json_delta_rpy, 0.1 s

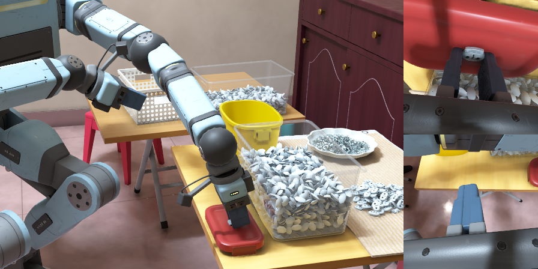R 525 18 237, 51 72 -47, 82 -58 0, 0. L 810 -10 40, 20 19 -96, -70 71 0, 23. Camera 1321 -969 671, -49 78 -38, 84 54 1

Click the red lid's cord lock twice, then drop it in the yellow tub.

{"left": {"position": {"x": -1.0, "y": -0.7, "z": 5.8}, "grip": 0.13}}
